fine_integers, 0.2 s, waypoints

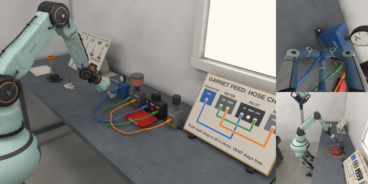R 579 189 892, 71 3 -70, 38 -86 35, 11, tips 0 -15 132, 10 5 131, -11 7 133. Base. Camera -89 -1036 1533, 51 75 -42, 83 -56 0
57914,18861,89244,26376,7528,11119,1066,0,-1547,13199,982,508,13140,-1143,713,13282,0,0,0

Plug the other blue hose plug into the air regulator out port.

58834,18881,89322,26398,7550,11125,0,0,153,11899,47,-85,12604,662,-884,11282,39,3,4
